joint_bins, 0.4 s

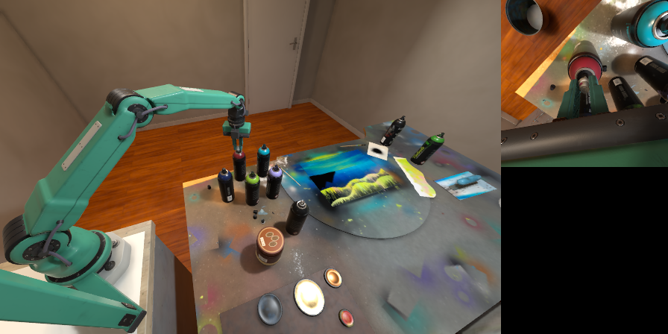R joints 16 52 58 70 -32, 589 -171 1009, 0 0 -100, 28 -96 0, 15. Camera 54 -485 1499, 64 30 -71, 43 -91 0

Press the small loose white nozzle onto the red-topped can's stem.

128 128 129 127 128 0
